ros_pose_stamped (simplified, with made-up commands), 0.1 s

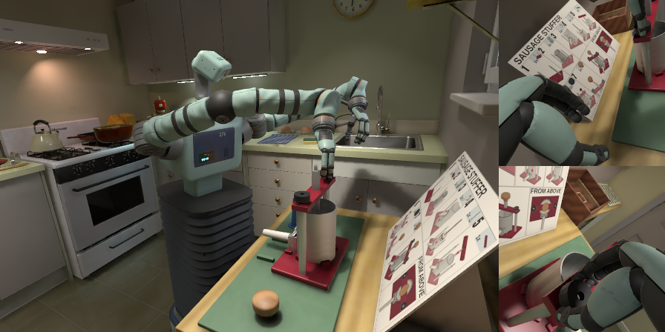R 585 43 219, 0 0 -100, 56 -83 0, 29, tips 13 18 105, 18 59 105, 4 60 105. L 509 302 261, -15 -31 -94, -91 42 0, 39, tips 13 -13 104, 18 -65 106, 4 -65 105. Base. Camera 976 -551 448, -74 61 -28, 65 76 -6
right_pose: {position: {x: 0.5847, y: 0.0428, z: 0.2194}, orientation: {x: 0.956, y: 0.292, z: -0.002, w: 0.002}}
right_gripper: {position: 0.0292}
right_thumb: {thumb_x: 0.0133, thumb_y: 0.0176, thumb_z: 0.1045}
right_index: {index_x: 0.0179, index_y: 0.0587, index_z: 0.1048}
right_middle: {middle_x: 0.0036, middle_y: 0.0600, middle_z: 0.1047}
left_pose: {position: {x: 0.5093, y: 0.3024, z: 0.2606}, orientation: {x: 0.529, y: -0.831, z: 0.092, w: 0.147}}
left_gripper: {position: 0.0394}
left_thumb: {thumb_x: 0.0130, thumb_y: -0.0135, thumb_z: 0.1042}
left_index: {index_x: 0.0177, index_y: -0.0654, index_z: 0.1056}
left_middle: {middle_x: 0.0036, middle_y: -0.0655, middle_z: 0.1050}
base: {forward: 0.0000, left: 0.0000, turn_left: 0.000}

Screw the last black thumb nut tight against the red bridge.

right_pose: {position: {x: 0.5848, y: 0.0416, z: 0.2188}, orientation: {x: 0.928, y: 0.372, z: -0.002, w: 0.001}}
right_gripper: {position: 0.0308}
right_thumb: {thumb_x: 0.0112, thumb_y: 0.0157, thumb_z: 0.1045}
right_index: {index_x: 0.0178, index_y: 0.0604, index_z: 0.1049}
left_pose: {position: {x: 0.5088, y: 0.3014, z: 0.2612}, orientation: {x: 0.529, y: -0.831, z: 0.092, w: 0.147}}
left_gripper: {position: 0.0399}
left_thumb: {thumb_x: 0.0131, thumb_y: -0.0132, thumb_z: 0.1042}
left_index: {index_x: 0.0176, index_y: -0.0661, index_z: 0.1055}
left_middle: {middle_x: 0.0036, middle_y: -0.0661, middle_z: 0.1049}
